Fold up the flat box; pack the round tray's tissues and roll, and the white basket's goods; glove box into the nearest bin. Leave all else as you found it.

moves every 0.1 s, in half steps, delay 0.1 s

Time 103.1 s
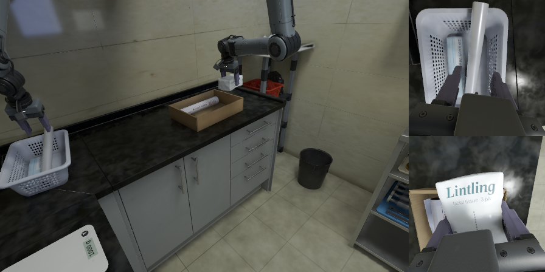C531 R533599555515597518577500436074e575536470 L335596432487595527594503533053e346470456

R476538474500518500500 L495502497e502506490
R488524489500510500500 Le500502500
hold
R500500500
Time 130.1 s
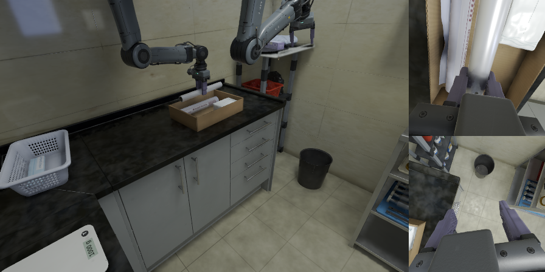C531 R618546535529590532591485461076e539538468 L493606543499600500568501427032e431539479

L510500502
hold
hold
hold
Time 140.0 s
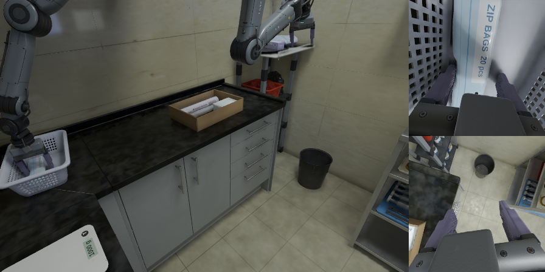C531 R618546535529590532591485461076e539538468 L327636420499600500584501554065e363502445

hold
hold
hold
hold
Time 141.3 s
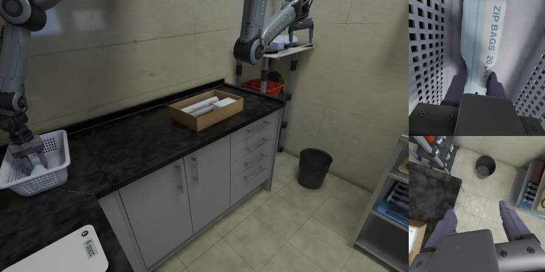C531 R618547541528590533592485463076e543539470 L327631421500600500584500554037e358495446

R492504603499492506500 L500400500
R491506605498490508500 L501398502500502500500
R491504607498490508500 L506408526503512503500
R492502609499490506500 L515424551507524504500
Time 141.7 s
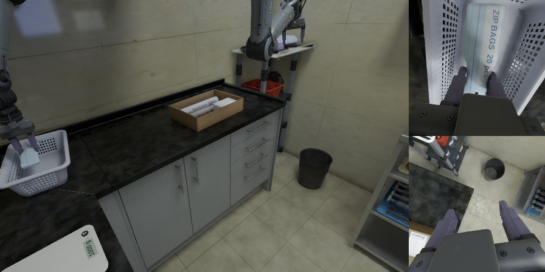C531 R616548563521592532594489469076e556538481 L327609421499600500584501554037e347475455

R492502609499490506500 L525452574507530504500
R491502607500490508500 L530480589507532506500
R491500605500490508500 L532496598504532507500
R490500600499492506500 L534498599504532507500
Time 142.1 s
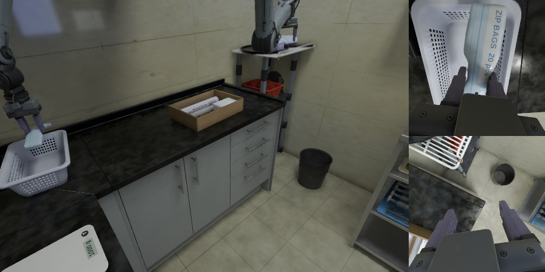C531 R615549584515594531597493475076e563533499 L331598433496600504593502538037e344462468

R492500586499492504500 L536500599505532505500
R494500567501494504500 L539500594501532504500
R495500536 L544500593501532504500
R497500512 L548500592501532504500
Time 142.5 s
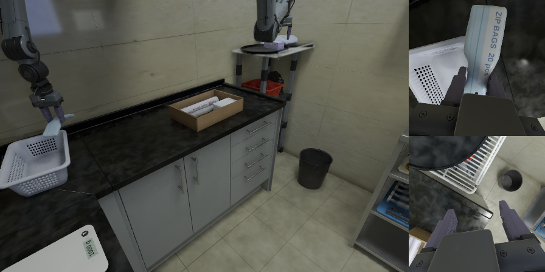C531 R613549604509595531598497482076e568526513 L339598455493599509599506514037e343457475

L554500585497530503500
L556500585497530503500
L558500584496532501500
L563500581494532499500
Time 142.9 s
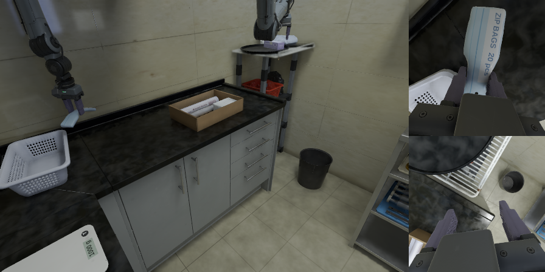C531 R613549607508595531598498482076e568525514 L350598475492599510599509490037e344454478

L565498579494532499500
L568500576494532499500
L571500575492532498500
L573500573493532496500
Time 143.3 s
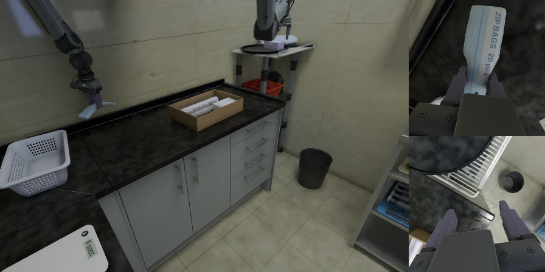C531 R612549607508595532598498482076e568525514 L366598495495600507592508462037e344457477

L571500571493530496500
L567500563493528496500
L559500555493524496500
L545500544495518497500
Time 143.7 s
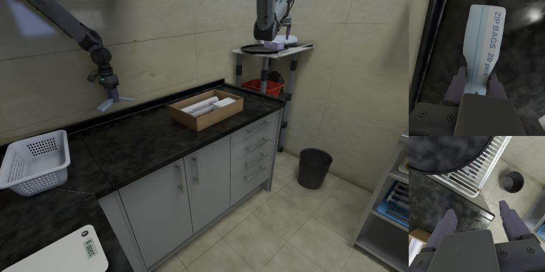C531 R613549607508595532598498482076e568525514 L382598511499600502581503441037e345472473

R500500500 L525500525
hold
hold
hold
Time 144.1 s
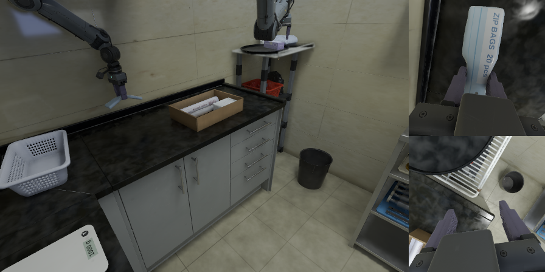C531 R613549607508595532598498482076e568525514 L388598517500600500576500435037e348481473

hold
B501499501
B501494504
L502500500 B500486508
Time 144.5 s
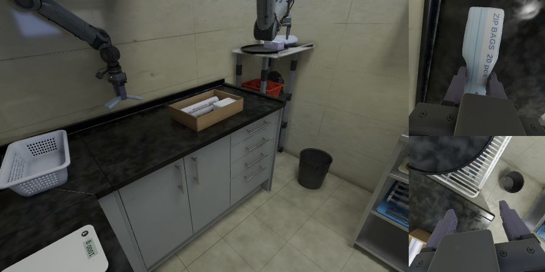C531 R613549608508595532598498482076e568525514 L388598517500600500576500435037e348481473

B500477513
B501469519
B502461524
B503454528
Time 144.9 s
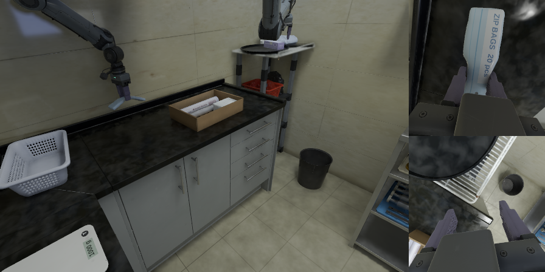C531 R616549612507595532599498486076e575525517 L396598513500600500579500438037e357481468

B503448532
B503443535
B503439537
B504435540
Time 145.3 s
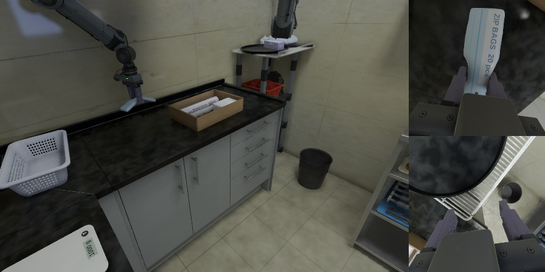C531 R622549623504595532600498494076e592525527 L411598506500600500584500445037e379481456

B504433541
B504432542
B505432542
B505432541
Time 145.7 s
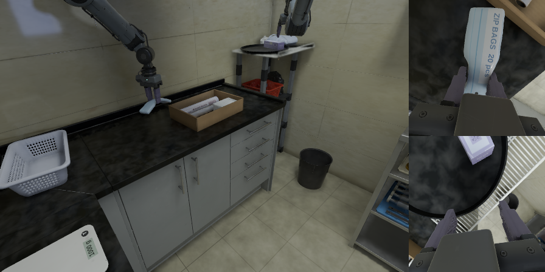C531 R630549640500595533600498507076e612525541 L435598498500600500590500456037e410481444

B504435540
B503439538
B503443535
B503448531
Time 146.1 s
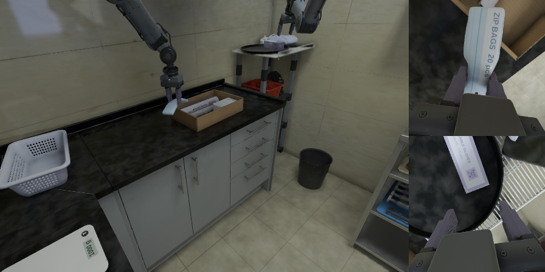C531 R637549661496595532598498521076e630525558 L463598492500600500595500469037e442481437

B503455528
B502462524
B501469519
B501477514
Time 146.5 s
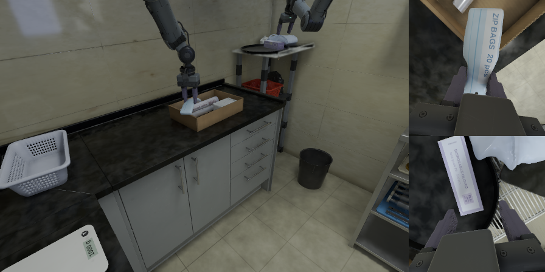C531 R639549673493595532596498528076e642525571 L480598491500600500597500477037e465481434

B500485509
hold
hold
hold
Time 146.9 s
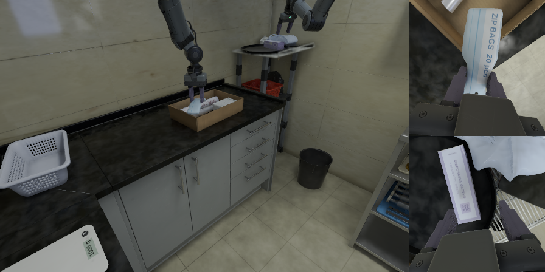C531 R640549679492595532595498532076e646525576 L488598491500600500598500480037e473481433

hold
hold
hold
hold
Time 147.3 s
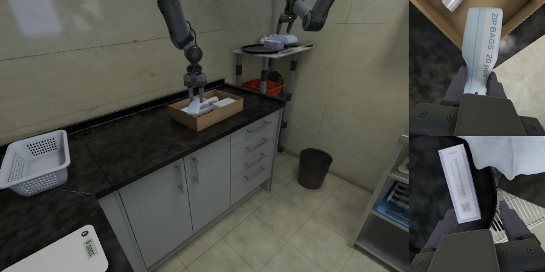C531 R639549679492595532595498532076e645525575 L487598491500600500598500480037e473481433

hold
hold
R487502513500498500500 L501500529500510500500
R475506529498496501500 L502502558500520500500
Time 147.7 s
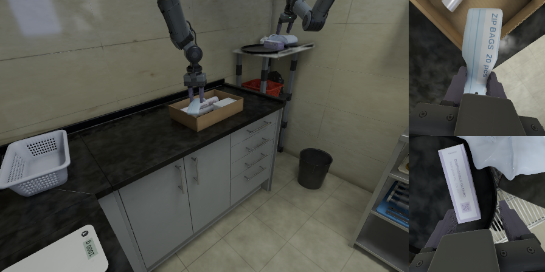C531 R639549679492595532595498532076e645525575 L487598491500600500598500480037e473481433

R467506542498494501500 L504504587500526500500
R463508543498494501500 L505504598500530500500
R464508539498494501500 L506504604500534500500
R470506532500494502500 L505504608500536502500
